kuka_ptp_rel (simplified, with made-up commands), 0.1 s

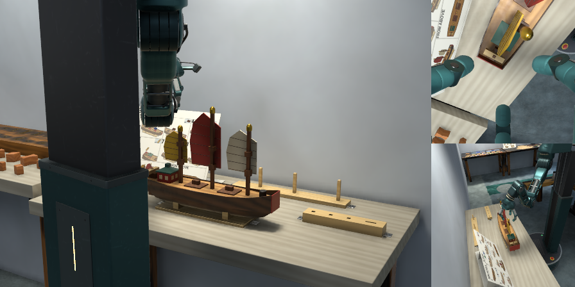R joints -48 41 108 -25 -113 -160, 426 324 1071, 0 0 -100, -98 -19 0, 70, tips 0 -43 153, 37 22 153, -37 22 152. Torso joints 698. Base. Camera -812 -935 1377, 74 63 -24, 65 -76 0

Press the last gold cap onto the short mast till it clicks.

END
